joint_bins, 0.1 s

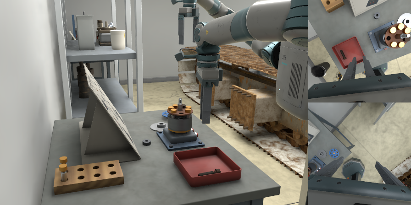R joints 144 69 -110 106 -62 114 -100, 442 -459 333, 0 0 -100, -64 -77 0, 128. L joints 121 41 -110 121 110 -80 70, 495 188 152, 0 1 -100, -7 -100 -1, 26. Torso joints 641. Base. Camera 703 1032 470, -5 -95 -30, -100 6 -1

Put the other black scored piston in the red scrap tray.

128 128 128 128 128 128 128 255 127 117 132 121 131 126 124 51 128 128 128 128
